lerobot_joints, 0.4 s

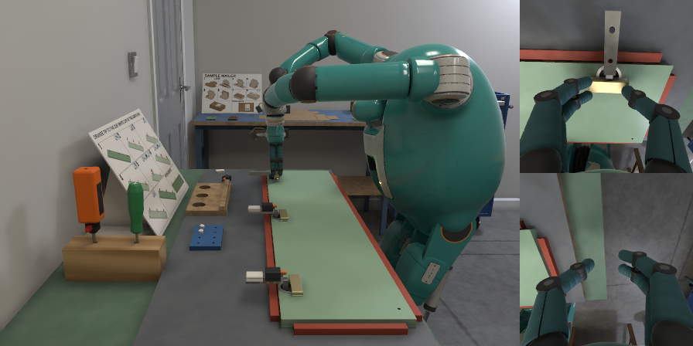R joints 105 90 -108 116 -84 66 -48, 401 -363 116, 1 -3 -100, 1 -100 3, 34, tips 0 -26 145, 12 25 147, -12 25 147. L joints 100 13 -85 75 -87 78 -10, 415 -113 70, -5 1 -100, -3 -100 0, 42, tips 0 31 146, 12 -28 147, -12 -28 147. Torso joints 472. Base. Camera 498 1316 461, -2 -96 -27, -100 2 1
{"right_j1.pos": 104.7, "right_j2.pos": 90.0, "right_j3.pos": -108.3, "right_j4.pos": 115.5, "right_j5.pos": -84.1, "right_j6.pos": 65.7, "right_j7.pos": -47.6, "right_grip.pos": 27, "right_thumb_x.pos": 0.0, "right_thumb_y.pos": -26.0, "right_thumb_z.pos": 145.5, "right_index_x.pos": 11.5, "right_index_y.pos": 25.1, "right_index_z.pos": 146.6, "right_middle_x.pos": -11.5, "right_middle_y.pos": 25.1, "right_middle_z.pos": 146.6, "left_j1.pos": 100.1, "left_j2.pos": 13.3, "left_j3.pos": -85.4, "left_j4.pos": 75.1, "left_j5.pos": -86.6, "left_j6.pos": 78.4, "left_j7.pos": -10.4, "left_grip.pos": 33, "left_thumb_x.pos": 0.0, "left_thumb_y.pos": 30.8, "left_thumb_z.pos": 145.7, "left_index_x.pos": 11.5, "left_index_y.pos": -28.1, "left_index_z.pos": 147.0, "left_middle_x.pos": -11.5, "left_middle_y.pos": -27.9, "left_middle_z.pos": 147.1, "t1.pos": 472.5, "forward.pos": 0.0, "left.pos": 0.0, "turn_left.pos": 0.0}

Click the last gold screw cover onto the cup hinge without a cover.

{"right_j1.pos": 104.6, "right_j2.pos": 89.9, "right_j3.pos": -108.3, "right_j4.pos": 115.4, "right_j5.pos": -84.1, "right_j6.pos": 65.6, "right_j7.pos": -47.7, "right_grip.pos": 27, "right_thumb_x.pos": 0.0, "right_thumb_y.pos": -26.5, "right_thumb_z.pos": 145.4, "right_index_x.pos": 11.5, "right_index_y.pos": 25.2, "right_index_z.pos": 146.5, "right_middle_x.pos": -11.5, "right_middle_y.pos": 25.2, "right_middle_z.pos": 146.5, "left_j1.pos": 99.0, "left_j2.pos": 12.6, "left_j3.pos": -86.2, "left_j4.pos": 73.9, "left_j5.pos": -87.4, "left_j6.pos": 77.5, "left_j7.pos": -11.2, "left_grip.pos": 21, "left_thumb_x.pos": 0.0, "left_thumb_y.pos": 6.2, "left_thumb_z.pos": 136.9, "left_index_x.pos": 11.5, "left_index_y.pos": -8.9, "left_index_z.pos": 141.0, "left_middle_x.pos": -11.5, "left_middle_y.pos": -9.7, "left_middle_z.pos": 141.1, "t1.pos": 472.5, "forward.pos": 0.0, "left.pos": 0.1, "turn_left.pos": 0.0}
